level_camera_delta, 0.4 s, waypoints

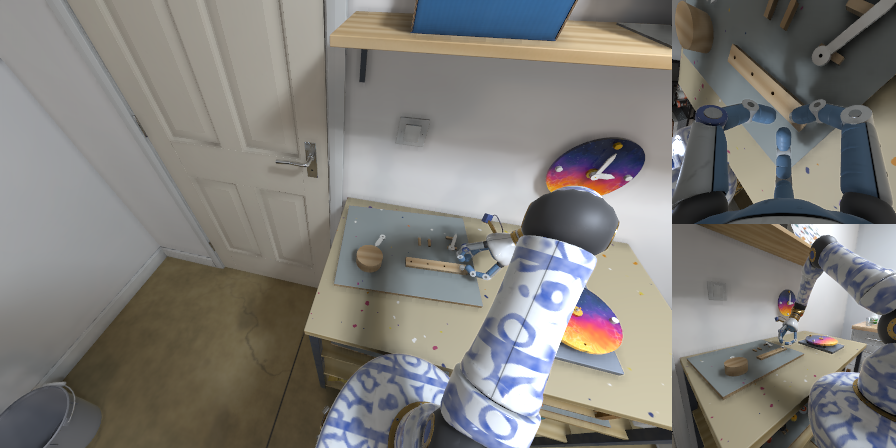R 377 635 420, -60 79 10, 78 61 -13, 20, tips 0 -18 133, 16 9 132, -16 9 133. Base. Camera 686, 0 74 67, 100 0 0

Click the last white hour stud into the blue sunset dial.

R501477499498500491501t500500500i500500500m500500500 B500500500
